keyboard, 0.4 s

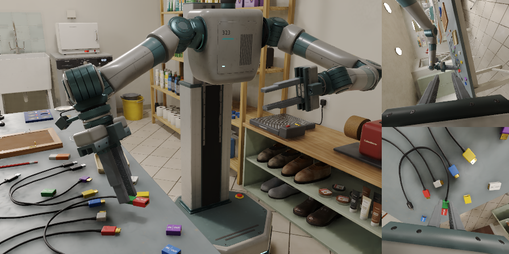R -144 368 651, 32 94 -16, 36 3 93, 19. L 215 215 917, -91 13 -39, 15 99 -3, 39. Camera 418, 0 31 95, 100 1 0

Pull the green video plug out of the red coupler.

R> a17 r34 w39 k4 q12 x19 L> a55 f20 s27 i15 q2 j8
